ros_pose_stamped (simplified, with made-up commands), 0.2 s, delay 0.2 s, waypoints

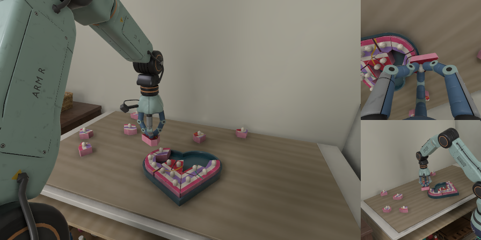R 197 -476 108, 0 0 -100, 63 -78 0, 8, tips 0 -12 143, 11 6 143, -10 6 144. Base. Camera -280 -14 452, 55 -73 -40, -79 -61 2
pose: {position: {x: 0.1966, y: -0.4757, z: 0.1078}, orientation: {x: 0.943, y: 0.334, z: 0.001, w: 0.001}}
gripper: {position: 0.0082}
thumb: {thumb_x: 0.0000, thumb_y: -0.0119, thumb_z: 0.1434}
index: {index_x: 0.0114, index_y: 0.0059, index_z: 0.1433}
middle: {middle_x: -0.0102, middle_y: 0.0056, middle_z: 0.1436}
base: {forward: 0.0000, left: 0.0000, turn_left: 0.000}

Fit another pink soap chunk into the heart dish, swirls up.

pose: {position: {x: 0.1337, y: -0.4793, z: 0.1086}, orientation: {x: 0.800, y: 0.600, z: -0.002, w: -0.002}}
gripper: {position: 0.0000}
thumb: {thumb_x: 0.0000, thumb_y: 0.0038, thumb_z: 0.1344}
index: {index_x: -0.0104, index_y: -0.0054, index_z: 0.1283}
middle: {middle_x: 0.0128, middle_y: -0.0054, middle_z: 0.1267}
